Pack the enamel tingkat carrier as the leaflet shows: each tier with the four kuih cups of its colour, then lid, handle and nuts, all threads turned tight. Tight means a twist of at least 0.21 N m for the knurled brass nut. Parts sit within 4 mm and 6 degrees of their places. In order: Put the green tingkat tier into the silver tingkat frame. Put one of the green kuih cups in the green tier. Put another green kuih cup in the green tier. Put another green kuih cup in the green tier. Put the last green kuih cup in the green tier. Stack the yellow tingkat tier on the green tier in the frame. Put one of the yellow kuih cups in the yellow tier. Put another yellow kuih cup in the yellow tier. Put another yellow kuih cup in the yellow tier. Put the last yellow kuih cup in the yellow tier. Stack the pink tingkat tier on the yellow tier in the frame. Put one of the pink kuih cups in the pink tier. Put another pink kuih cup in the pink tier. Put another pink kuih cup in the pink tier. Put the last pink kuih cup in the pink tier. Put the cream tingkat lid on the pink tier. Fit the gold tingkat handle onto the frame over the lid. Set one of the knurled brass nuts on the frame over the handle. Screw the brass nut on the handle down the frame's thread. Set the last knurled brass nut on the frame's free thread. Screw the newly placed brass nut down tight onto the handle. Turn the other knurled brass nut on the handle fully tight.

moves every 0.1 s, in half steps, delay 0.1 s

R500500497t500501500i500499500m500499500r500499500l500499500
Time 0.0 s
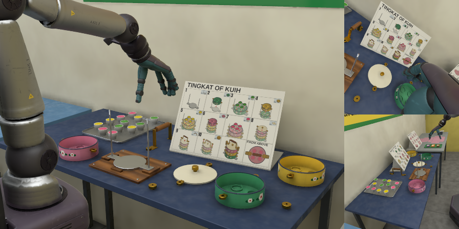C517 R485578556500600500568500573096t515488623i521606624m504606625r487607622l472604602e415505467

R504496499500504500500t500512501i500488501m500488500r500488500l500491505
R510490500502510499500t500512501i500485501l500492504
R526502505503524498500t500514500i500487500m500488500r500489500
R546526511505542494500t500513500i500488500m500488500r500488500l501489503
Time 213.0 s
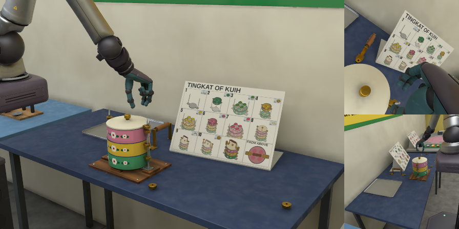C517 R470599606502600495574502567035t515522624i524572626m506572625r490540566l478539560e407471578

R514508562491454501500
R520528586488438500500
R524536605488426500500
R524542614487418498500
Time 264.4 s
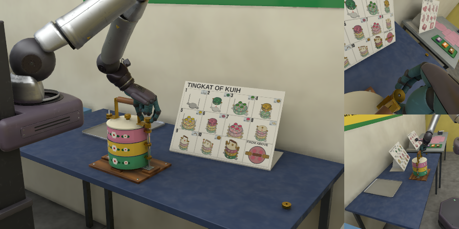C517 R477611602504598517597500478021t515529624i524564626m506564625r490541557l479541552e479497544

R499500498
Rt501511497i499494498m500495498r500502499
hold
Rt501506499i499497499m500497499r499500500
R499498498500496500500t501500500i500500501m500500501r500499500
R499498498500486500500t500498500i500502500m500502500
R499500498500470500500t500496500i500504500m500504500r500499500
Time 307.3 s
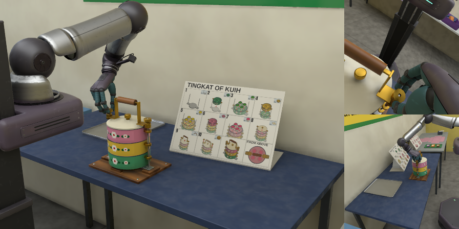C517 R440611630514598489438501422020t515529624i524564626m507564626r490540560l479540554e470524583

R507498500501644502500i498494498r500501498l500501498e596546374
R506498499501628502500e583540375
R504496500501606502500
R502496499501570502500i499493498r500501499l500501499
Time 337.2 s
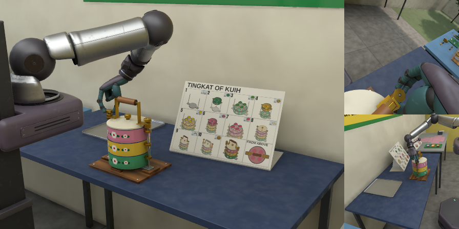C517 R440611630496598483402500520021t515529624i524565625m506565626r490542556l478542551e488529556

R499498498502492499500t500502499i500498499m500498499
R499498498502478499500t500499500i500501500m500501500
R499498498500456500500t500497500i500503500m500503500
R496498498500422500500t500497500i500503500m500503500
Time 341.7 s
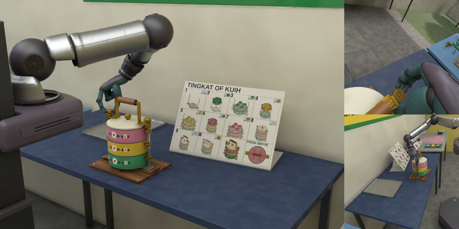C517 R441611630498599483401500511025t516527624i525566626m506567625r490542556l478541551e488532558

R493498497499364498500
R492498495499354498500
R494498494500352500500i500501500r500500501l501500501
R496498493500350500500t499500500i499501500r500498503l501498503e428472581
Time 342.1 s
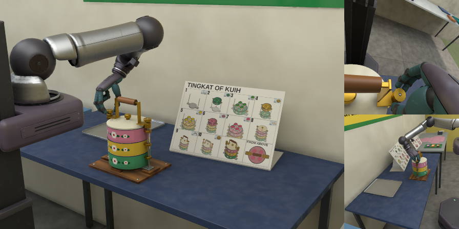C517 R440611630509599486415500447028t516525624i525568626m506568625r490542556l478541551e479534574

R498498492499350498500r500499505l501499505e420438572
R498496492499352498500e426424555
R498496492498368497500r500500503l500500502e431416537
R500496493499390498500r500500502l500500502e451434520
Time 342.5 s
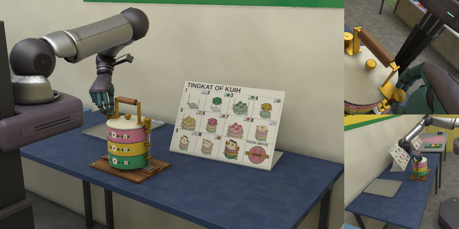C517 R440612630517599498482501402028t515525624i524569626m506568625r490540561l479540556e468527586

R501498495499428498500r500500502
Rr500500502l500500502
Rr500500502
R501498497r500500502l500500501
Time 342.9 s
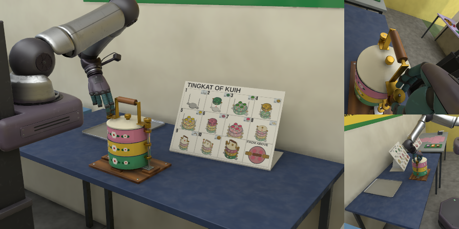C517 R440611630516599506531500405028t515525624i524569626m506568625r490540564l478539558e462519588

Rl501500501
hold
R501498497500502500500t500504500i500494500m500495500
R501498497500504500500
R501498497500508500500t500504500i500494500m500495500
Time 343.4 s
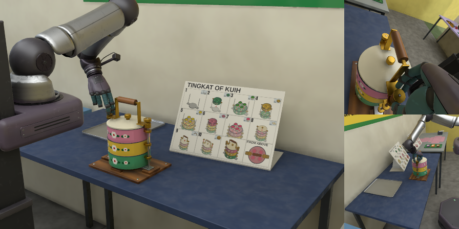C517 R440611630516598506532500405024t515527624i524565626m506566625r490540566l479539559e462518589

R501498497500510500500t500502499i499498499m500499499
R501498497500518500500t501506499i499497499m500497499r500500499l500500499
R501498497500532500500t502511497i499495498m500495498r500500497l500500497
R500498500500560500500t502512497i499494498
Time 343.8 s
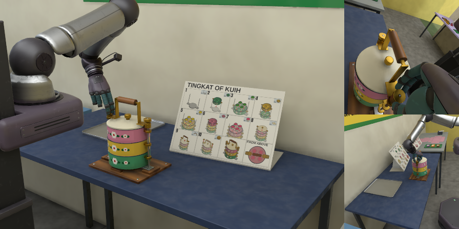C517 R440611630517598504525500403022t514527624i524564626m506565625r491540565l479539559e462519589

R500498500500596500500i499493498m499494498r500500497l501500497
R501498502500622500500r500500497
R503498501501638502500l500500498
R504498502501644502500r499500497l500500498
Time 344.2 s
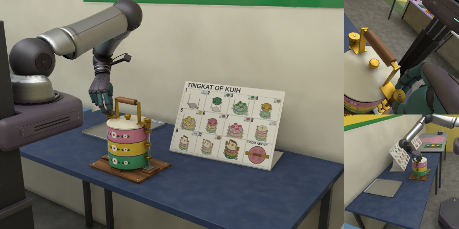C517 R440611630517598495473500404021t515528624i524564625m506564625r491540561l479539555e464522588

R504498502501646502500e568514431
R504498502500646500500r500501497l500501498e585532406
R505498501500646500500e594540382
R506498499501636502500e591544372
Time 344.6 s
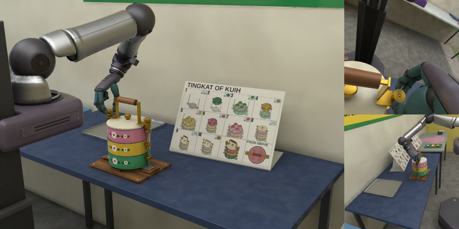C517 R440611630509598484412500453021t515528624i524564625m506564625r490540558l479540553e475525578

R506496499501620502500r499501499l500501499e571528382
R504496500501588502500
R502498499503552501500
R502498499r500502499l500501499
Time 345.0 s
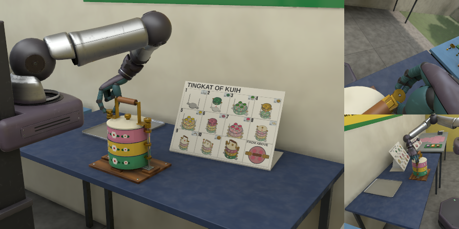C517 R440611630497598482401500515021t515528624i524564625m506564625r490541557l478541552e487530559

hold
hold
hold
R502498499502496499500t500505499i499497499m500497499
R502498499502492499500t499500500i500499500m500499500
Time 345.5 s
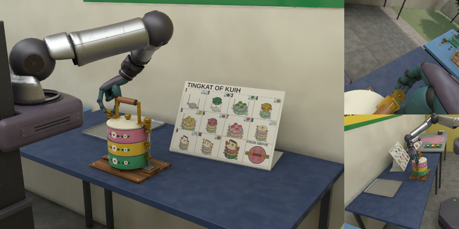C517 R440611630496598483402499521021t515528624i524564625m506564625r490543556l478542551e488530556

R499498498502476499500t500498500i500502500m500502500
R499498498500456500500t500497500i500503500m500503500
R496500498499418498500t500497500
R495500499499386498500t500499500
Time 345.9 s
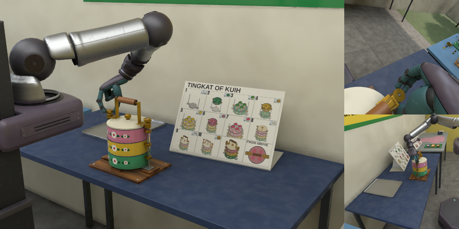C517 R441611630498599483401500511025t515527624i524567626m506567626r490543556l478542551e488531559

R493500497500360500500
R492498495500350500500
R494498494500346500500i500501499m500501499r500498504l500500503
R494498494499348498500r500499503l501498505e424474583
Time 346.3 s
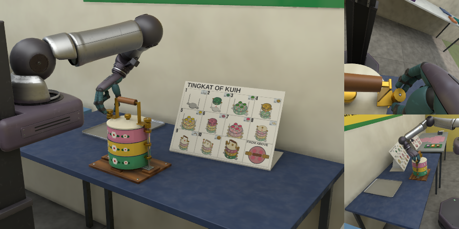C517 R441611630509599486417500445028t515525624i524568626m506568626r490543556l478542551e479533575

R496496493499364498500t500499500i500501500r500498506l501497506e431454563
R499496494499388498500m501500500r500499504l500499503e435434547
R500496493499426498500r500500504l500500502
Rr500500502l500500502
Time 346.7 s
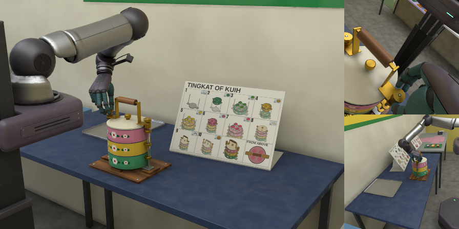C517 R440611630516599497479500402029t515525624i524569625m506569625r490541562l478540557e468527586

Rr500500502
Rr500500502
Rr500500502
Rr500499501l501499501
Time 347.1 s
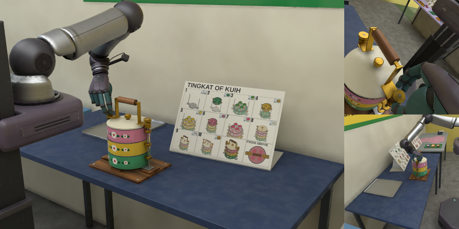C517 R440611630517599499496500400029t515525624i524569625m507569625r490541565l478540559e465523588

R499498498t500504500i500495500m500496500
R500500500500504500500
R498500501500506500500i500495500m500495500
R500500500500510500500t500498500i500495500m499500500
R500500500500518500500t500502499i499498499m500499499
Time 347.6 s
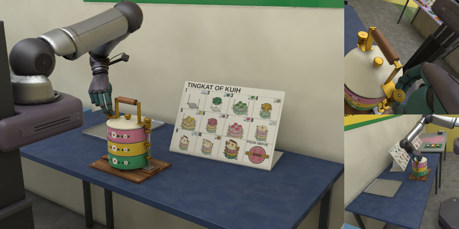C517 R440611630517599499494500400023t515527624i524565626m507566625r490540566l479539560e465523588

R500500500500532500500t501507499i499496499m500497499r500501498l500501498
R500500500500560500500t501511498i498494498m500494498r500500497l501500497
R501498502502596499500r500500497l501500497
R503498501500626500500t501508498r500500497l501500497
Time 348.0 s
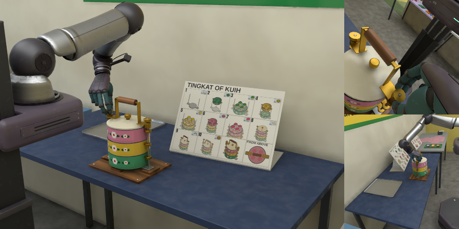C517 R440611630517598496478500402021t515529624i524565626m506565625r490540564l479539558e466525587

R504498502500644500500i499493498r500500497
R504498502501650502500t501509498m500494498r500500497l500500498e577514411
R505498501501650502500r500500497l500500498e591530384
R504498500501640502500l500500498e587532377
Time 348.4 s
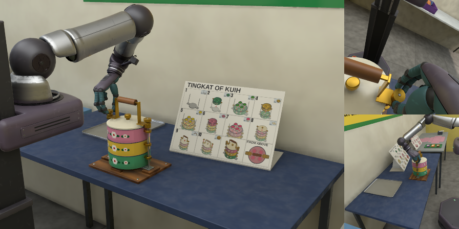C517 R440611630511598486418501443021t515529624i524564625m506565625r490540561l479539555e475526578

R504498500501622502500t500510497r500501498l500501498e573530381
R504498500501590502500e551522406
R502498499501554502500
R500498500r499501499l500501499
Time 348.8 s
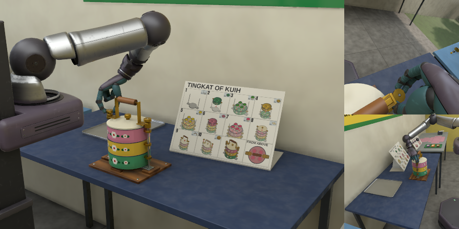C517 R440611630499598482401500510020t515529624i524564625m507565625r490541558l479540552e487531560

hold
hold
Rt502510498r500501499l500501499
hold
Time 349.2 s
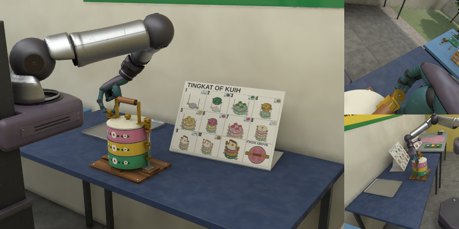C517 R440611630496598483402500521020t514529624i524564625m507564625r490541557l478541551e489532556

hold
hold
hold
hold
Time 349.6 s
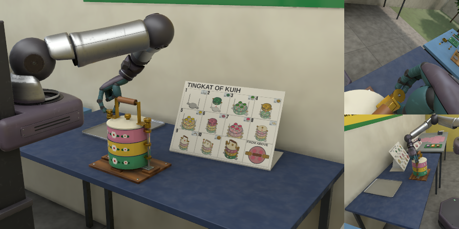C517 R440611630496598483402500521021t515528624i524564625m507564625r490542556l478542551e489532556

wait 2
R499498498500496500500t501508498i499496499m500497499r500501500
R499498498500490500500t500502500i500499500m500499500r500501500
R499498498500476500500t500499500i500501500m500501500r500499500
R497498499500458500500t500497500i500503500m500503500r500499500
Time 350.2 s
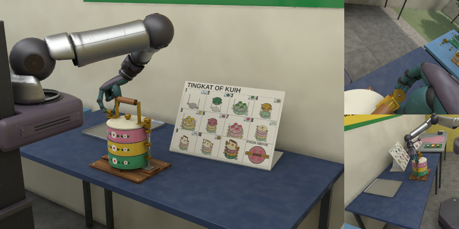C517 R440611630496598483402500519021t515528624i524564626m507565625r490543556l478542551e489532556

R496500498500426500500t500497500
R495500496500398500500
R493500497500376500500i500502500m500501500l500500501
R493498497499368498500r500498503l500499501
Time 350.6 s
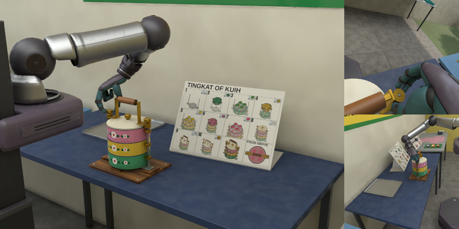C517 R441611630502599483401500485027t515525624i524567626m507568625r490542556l478542551e485534565

R495498496499364498500m500501500r500499506l501498505
R496498493499364498500r500499505l501498506
R496498493499364498500e431460568
R498498492499368498500i499500500r500500502l500500503e428434558
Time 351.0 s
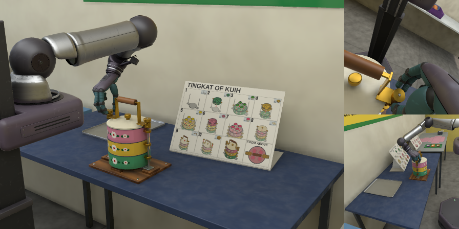C517 R440612630513599490438500422029t515525624i524569626m507569625r490540561l479540555e475534581

R499496494499380498500r500500502
R500496493499402498500r500500502l500500502e454440524
R501496495499436498500r500500502
Rr500500502
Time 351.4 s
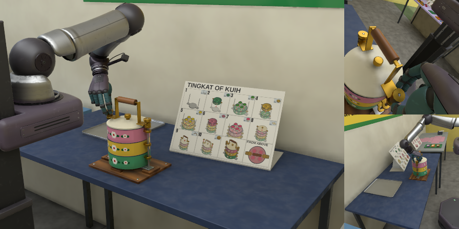C517 R440611630517599501501500400029t515525624i523569626m507569625r490540564l478540558e465524588

R501498497500488500500l501499501
hold
hold
hold
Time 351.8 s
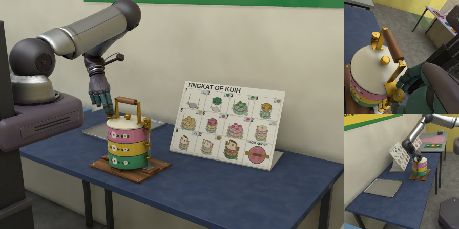C517 R440611630517598503516500401029t515525624i523569626m507569625r490540566l479539560e463522588

R502500496500504500500t500505500i500494500m500495500
R503502498500506500500
R503502498500510500500t500505500i500494500m500495500
R503500498500512500500t500505499i500497499m499498499
R501500497500514500500t502514496i499493497m499494497r500500498l500500498
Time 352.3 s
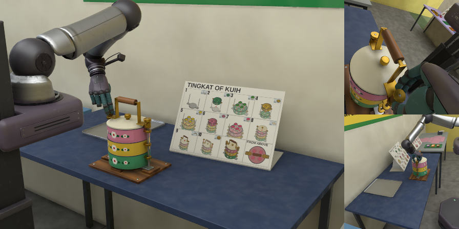C517 R440611630517598502512500401023t515527625i524565626m507565626r490540566l479539560e464522588

R501500497500520500500t503523492i498489496m499489495r500500497
R501500497500540500500t504525491i498488496m500488495r500500497l501500497
R501500497501562502500t503522493m500489496r500500497
R499500498501578502500t502517495i499491498m500491497r500500497l501501497
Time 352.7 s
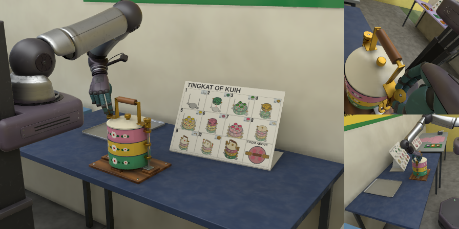C517 R440612630518598499498500400020t515529624i524563625m506565625r490540563l479539557e464523588

R500498500500586500500t502518494r500500497
R500498500500590500500t503521493i498490497m499490496r500500497l500500498
R500500500500590500500t503524492i498489496m499488495r500501497l500500498
R502500499501590502500t503517495i498492497m499491497l500500498
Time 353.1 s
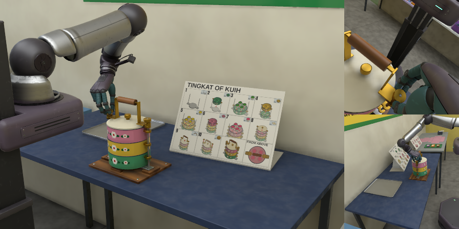C517 R440612630516598491452500412020t515529624i524563625m506565625r490540559l479539554e468526585

R502498499501584502500m500491497l500501498
R502498499500562500500t504520493i498491497m500490496r499501498
Rt505522493i498489497m500488496l500501499
Rt506525491i498488496m499487494r500501499l500501499
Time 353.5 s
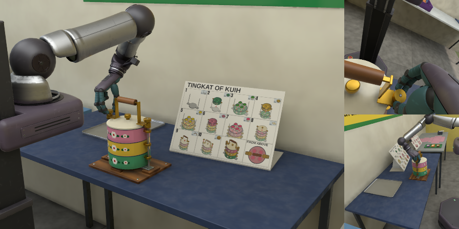C517 R441612630510598486420500441020t513529624i524563625m506565625r490541557l479540552e474526579

Rr500502499
Rl500501499
Rm500487495
R499498498503512501500
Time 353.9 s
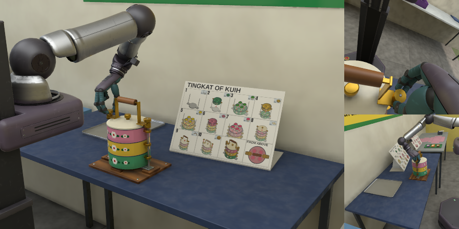C517 R441612630510598485418500443019t513530624i524563625m505565625r490543556l478542551e475526578

R500498500502532499500
R500498500500552500500e532508460
R502500499500564500500e542520449
R502498499501556502500
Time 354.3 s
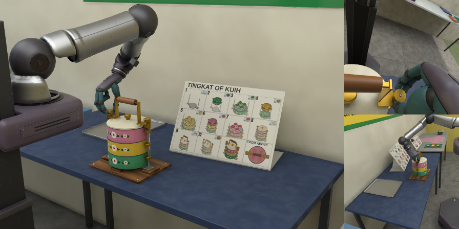C517 R441612630508598484409500458019t514530624i524563625m506565625r490543556l478542551e477526575

R502498499501538502500t507524491
hold
hold
hold
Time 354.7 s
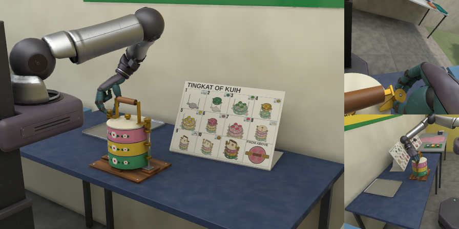C517 R441612630503598483402500478019t514530624i524563625m506565625r490543556l478542551e482528569

hold
R499498498500520500500e515514479
R499498498500542500500e528520457
R501498497500560500500
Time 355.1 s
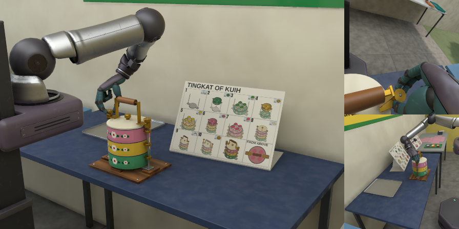C517 R441612630503598483401500483019t515530624i524563625m506565625r490543556l478542551e482528568

R502498499500564500500e531506436
R502498499500548500500
hold
hold
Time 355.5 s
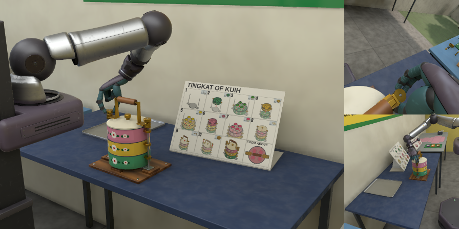C517 R441612630497598482401500514019t514530624i524563625m506565625r490543556l478542551e487530559

hold
R500498500502502499500
Rt508523492i497487496
hold
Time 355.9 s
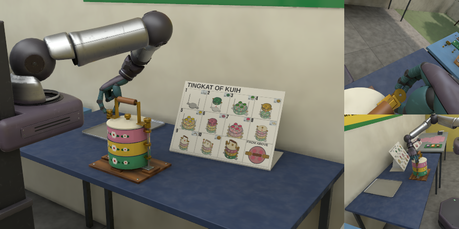C517 R441612630497598483401499516019t514530624i524563625m506565625r490543556l478542551e488530558

R499498498
hold
Rt504514496i499492498m500492497
R500498500500496500500t500502500i500499500m500499500
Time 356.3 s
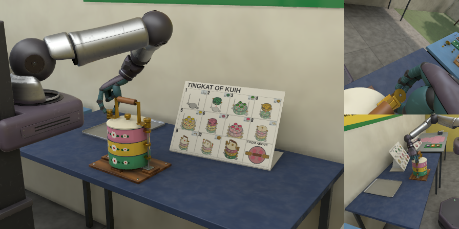C517 R441612630497599483401500516019t515530624i523563626m506565625r490543556l478542551e488530557

R498498501500488500500t500498500i500502500m500502500
R498498501500472500500t500497500i499504500m500504500
R497498499499454498500t500497500
R496498498499430498500i500502500m500501500
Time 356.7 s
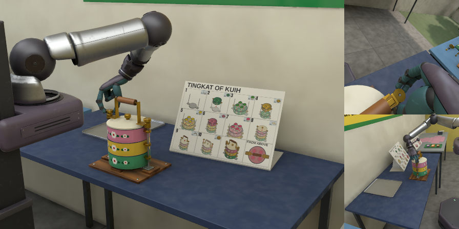C517 R441611630498599483400500508026t515527624i523567626m506568625r490543556l478542551e487530559

R496500498500414500500i500502500r500499501l500500501
R496500498500404500500r500497503l501498503
R496498498500404500500r500498506l501498505
R495498496499414498500l500499503e459512563
